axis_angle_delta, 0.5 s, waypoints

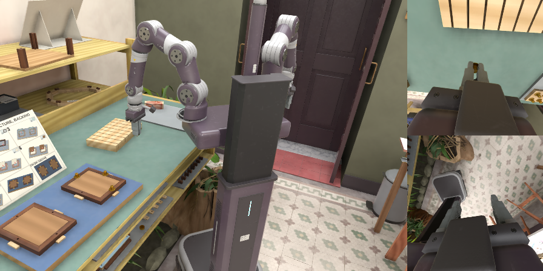R 224 -402 172, 0 -1 -100, -1 -100 1, 71. L 278 387 91, 0 -2 -100, 71 -71 1, 11. Base. Camera -1066 622 786, 81 -36 -46, -37 -93 6

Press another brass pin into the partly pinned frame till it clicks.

right position: -0.1 0.0 0.0
left position: -15.5 12.9 0.6; rotation: 0.97 0.24 -0.01 0.4; gripper: 0.0
base: 0.0 0.0 0.0
